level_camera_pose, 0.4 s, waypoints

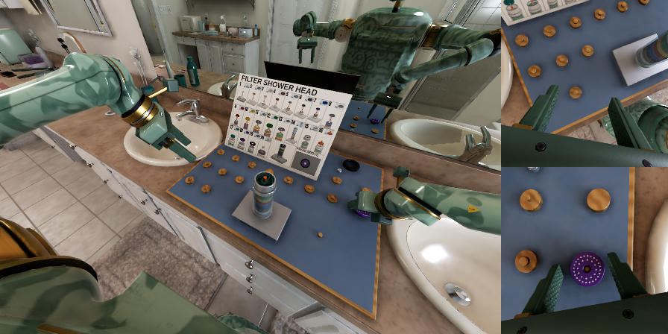R 344 455 276, 13 88 46, 96 0 -27, 59. L -167 286 353, 43 88 19, 41 -1 -91, 64. Base. Camera 493, 0 71 71, 100 0 0
R586614319513588546596500473059 L458572338543588519541499409064 B500500500

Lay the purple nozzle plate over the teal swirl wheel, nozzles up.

R586614319513588546596500473036
